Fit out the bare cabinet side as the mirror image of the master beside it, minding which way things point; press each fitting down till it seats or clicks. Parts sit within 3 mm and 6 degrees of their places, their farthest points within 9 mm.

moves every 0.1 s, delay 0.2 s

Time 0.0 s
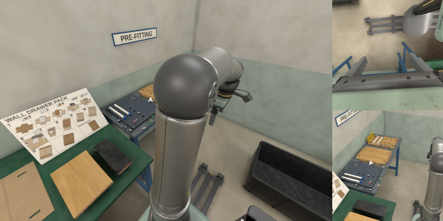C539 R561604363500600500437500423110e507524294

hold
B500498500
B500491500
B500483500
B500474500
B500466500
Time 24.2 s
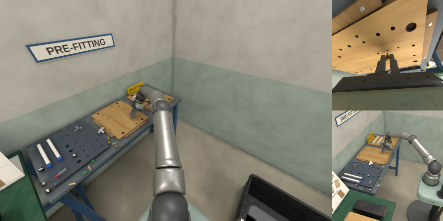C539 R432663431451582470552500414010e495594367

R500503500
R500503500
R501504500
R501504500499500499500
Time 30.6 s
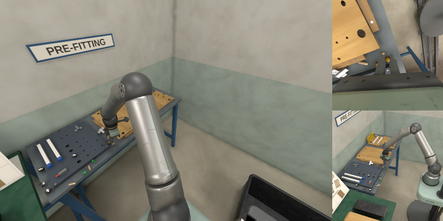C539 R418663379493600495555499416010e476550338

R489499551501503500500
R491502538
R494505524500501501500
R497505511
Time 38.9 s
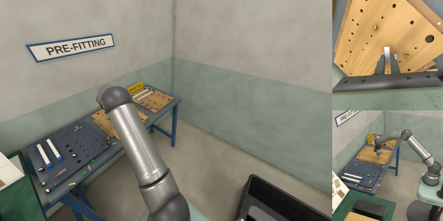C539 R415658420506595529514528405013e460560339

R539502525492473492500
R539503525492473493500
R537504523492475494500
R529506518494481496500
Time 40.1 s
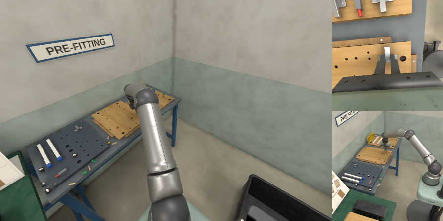C539 R447662440511599513577500437013e480573356

R500505500
R500503500500500500500
R499503500
R500503500
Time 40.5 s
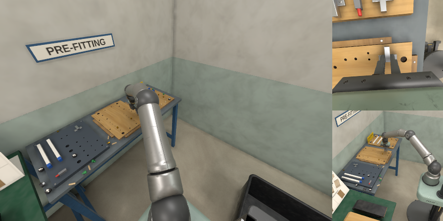C539 R447664440510599513578500437013e480575357

R501503499
R500504499
hold
R500502500499500500500
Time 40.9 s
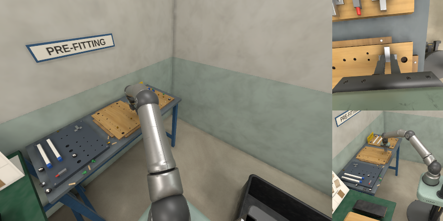C539 R446665440510599512578500437013e480575357

R501500500
hold
hold
hold
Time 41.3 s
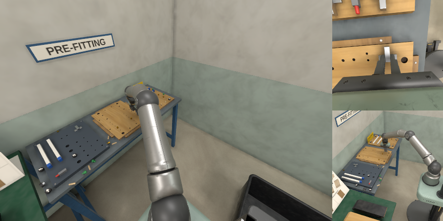C539 R447666440510599512578500437013e480576358

R501504500
R501509499
R501512499499500499500
R501516499
hold
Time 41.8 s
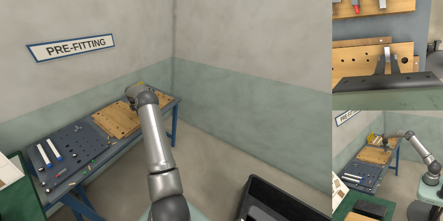C539 R446666440510599512578500437013e480576358

R501516499
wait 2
R501509499499500500500
R500503500
R500501501500500500500
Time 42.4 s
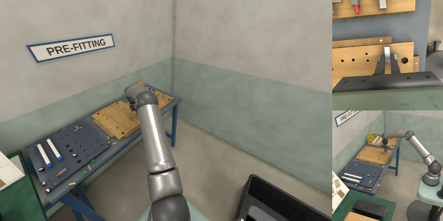C539 R446666440510599512578500437013e479576358

R500500501500500501510
R500500501500500501507
R500500500
hold
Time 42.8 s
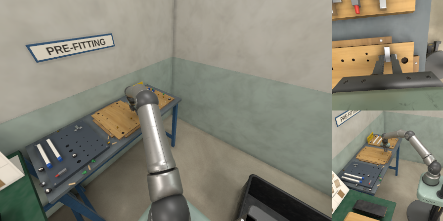C539 R447666440510599512578500437023e480576358

hold
hold
hold
hold
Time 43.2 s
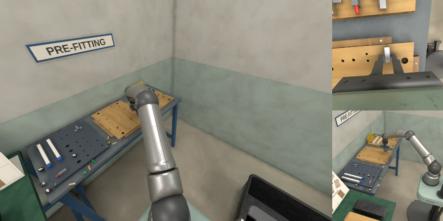C539 R447666440510599512578500437020e480576358

hold
R500496500
R500493500499500500480
R500492501495500504500
R501494501490500508500
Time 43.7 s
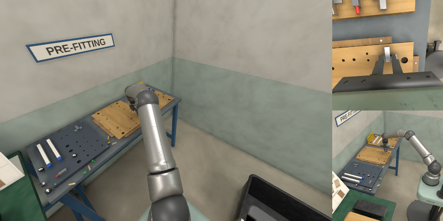C539 R446665440509599512578500437013e480575357

R501498501491500507500
R500502501495500504500
R499503500498500502500
R501504500
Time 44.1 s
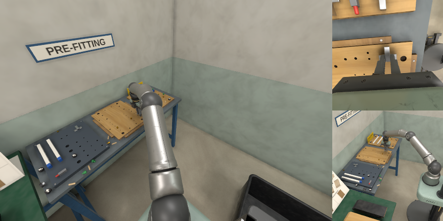C539 R447664440500600501578500437013e484581361

R500505500
R500507500
R500510499499500499500
R500512499
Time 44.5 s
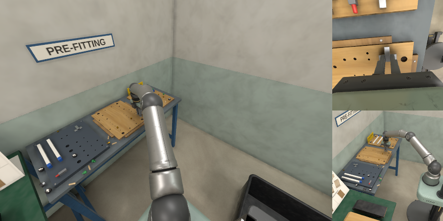C539 R447665440500600501578501437013e484581361

R501515499498500500500
R501515499
hold
R502515499
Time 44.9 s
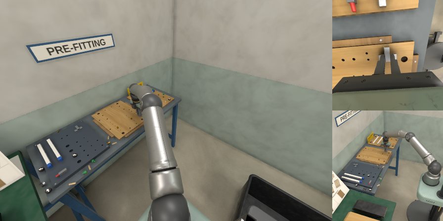C539 R446666440500600500578500437013e483583362

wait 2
R502508499
R502501499
R502498499
R501496500
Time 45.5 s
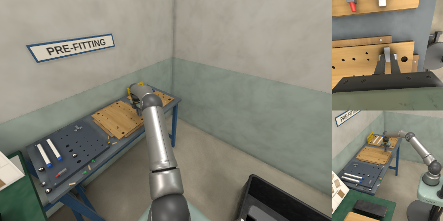C539 R446666440500600500578500437013e483582362

R501493500
R500493501501500500515
R500495501
R499498500
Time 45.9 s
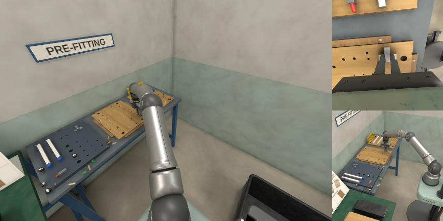C539 R447664440500600499578499437015e484581361

hold
hold
R500500500
hold
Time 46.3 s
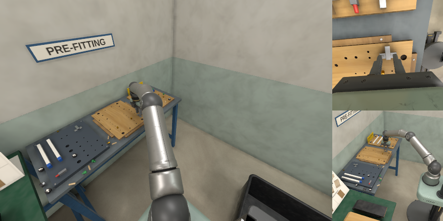C539 R446663440500600500578500437028e483581361

R500500500500500500472
R501500500
R501501501
R501502501
R501504500
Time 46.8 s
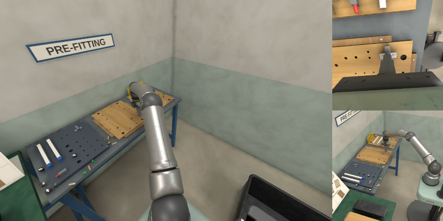C539 R447663440500600500578500437000e484581361

R500504499
R500505500
R500507500
R500510499
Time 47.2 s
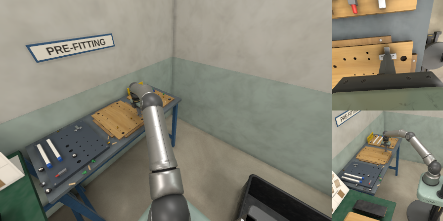C539 R447665440500600499578500437000e484582361

R500514499499500500500
R501518498498500499500
R501519498
hold
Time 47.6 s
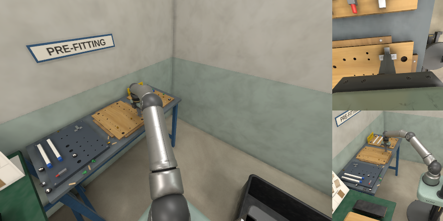C539 R447665441500600500578500437000e483582362

hold
R501522498
R501525498
R501524498498500499500
hold
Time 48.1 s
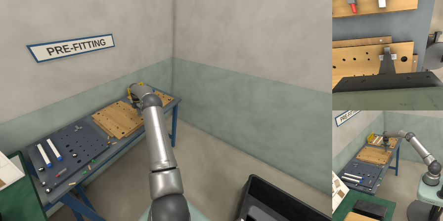C539 R446665441500600500578500437000e483582362

hold
R501513498
R501502497
R500495495498500500500
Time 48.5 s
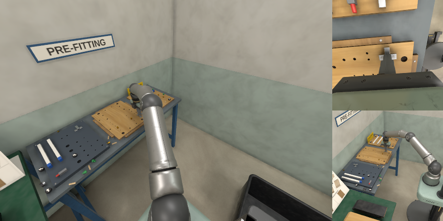C539 R446665441500600500578500437000e483583362

R497490491498501502500
R489487477497504506500
R482489461495508509517
R478492451493509511500
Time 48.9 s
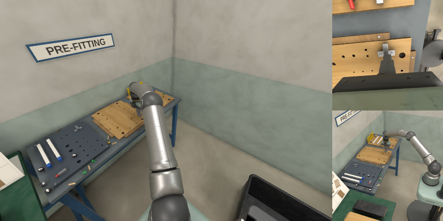C539 R445662434496600496576500435000e485576359

R475497446491510513500
R474500444491510513500
R474501445490510513500
R474503445489510512500e519486492
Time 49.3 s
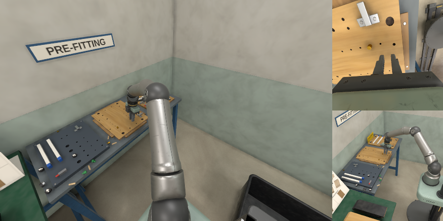C539 R434660412477596487565505424017e492562352

R475504445489509512500e518490494
R475505447490509512500
R477507453490508510500
R483508465492505508500
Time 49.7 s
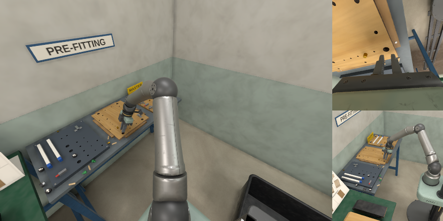C539 R423661388458588478552503415017e499557349

R490509478495503505500
R495507489497502502500
R498505497
hold
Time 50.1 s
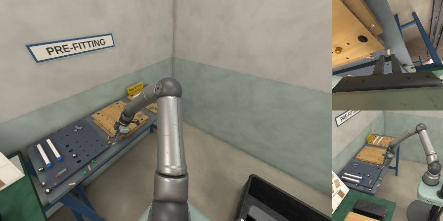C539 R418664377450582473547500412017e502558350

hold
hold
R499504499
R498508498
R497510498
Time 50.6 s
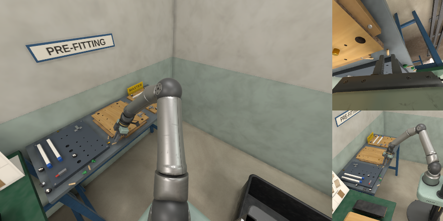C539 R418665377450582473547500412017e502559350

R497509499
R498508499
R498506499
R499504499
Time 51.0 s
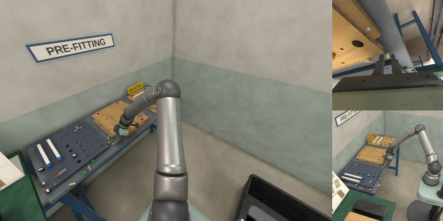C539 R417669376450582473547500412017e501561352

hold
R500501500
R500500500500500501483
R500500500
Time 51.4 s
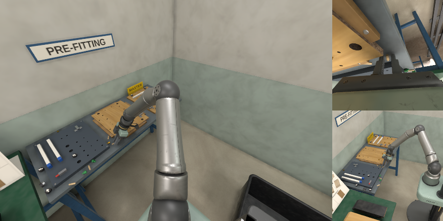C539 R416671376450582473547500412017e501562353

R500500500500500500500
hold
hold
hold
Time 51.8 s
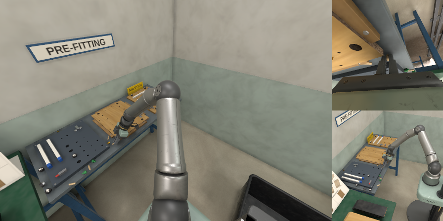C539 R416671376449582473547500412006e501563353

R501493501501500499500
R503486504502500496500
R509482514508500486500
R517482526514499476500
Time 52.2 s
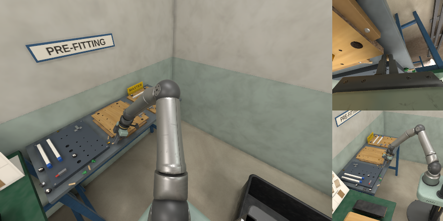C539 R416668377451583474547500412006e500560351

R520483532518499470500
R522488535519499468500
R522491535520499467500
R522493535520499467500
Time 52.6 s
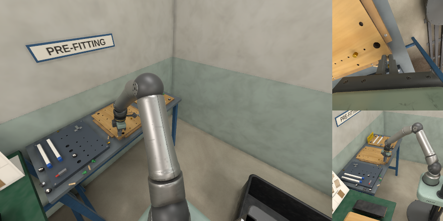C539 R425661389489599496549501413006e480549338

R522495535519499467500
R523497536519500467500
R523499536519500466500
R521501534519499467500
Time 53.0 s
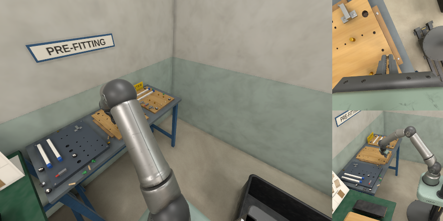C539 R435659404537590523550501413006e459554332

R517504528516499472500
R513506521512499479500
R508507512507499488500
R503506504
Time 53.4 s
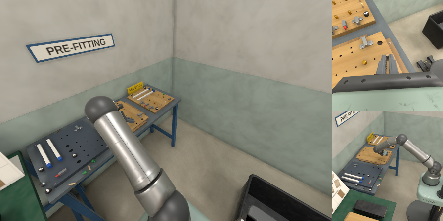C539 R442660415566564539551500414006e445566332

R501503500500500499500
hold
hold
R500500500
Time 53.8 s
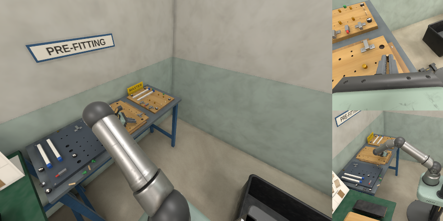C539 R443662417570557542552500414006e441572333

hold
R500502500500500501500
R501504500499500502500
R501504500
R500503500
R499503500
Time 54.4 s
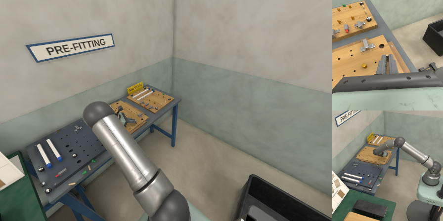C539 R443663417569559542552500414006e442572333

R500503500
R500504500
R500504499
R500503499499500501500
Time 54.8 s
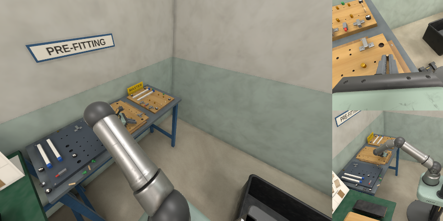C539 R443664418569559542552500414006e441573333

hold
hold
R500507499
R500511499
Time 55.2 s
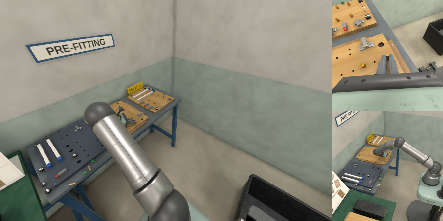C539 R443664417569559542552500414006e441573334

R500514499
R500515499498500501500
R500515499
hold
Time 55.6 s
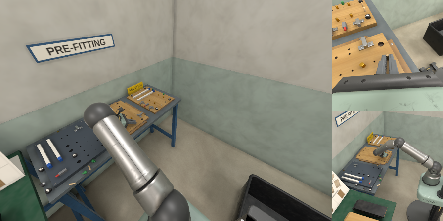C539 R443665418570558542552500414006e440575334

hold
R501507499498500502500
R500503500499500502500
R500501500
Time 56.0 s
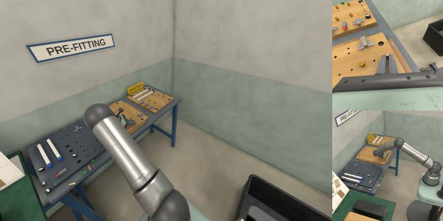C539 R443666418570558542552500414006e440575334

R500500500499500501510
R500500500500500500508
hold
hold
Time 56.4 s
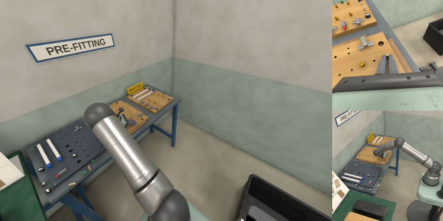C539 R443666417569559542552500414008e441574334

hold
hold
R500489500
R500480500499500502500
R501483500494500510500
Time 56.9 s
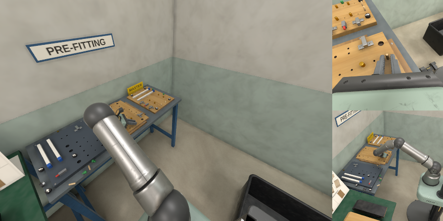C539 R443664417569559542552500414014e441573333

R501492501489500518500
R502497501485501524500
R501500500483500527500
R501501501482500529500
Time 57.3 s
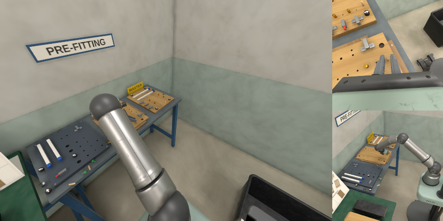C539 R443659418557575534551500414014e449565334

R500502501483500529500
R500503502484500526500
R500503501487500522486
R500504500491500515500
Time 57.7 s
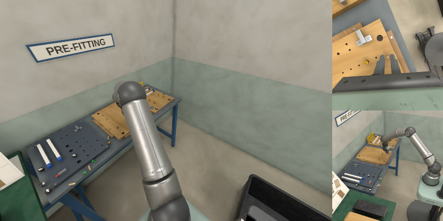C539 R444660418515598509551500414014e475558345

R500503500495500509500
R499504500
R500505500
R500507499
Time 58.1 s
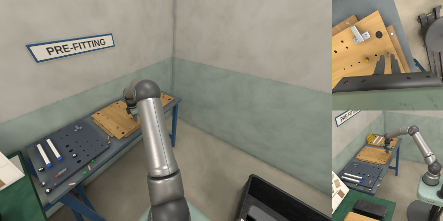C539 R444661418500600500551500414005e483560348

R501509499499500500500
R501509499
R501513498499500499500
R501516498
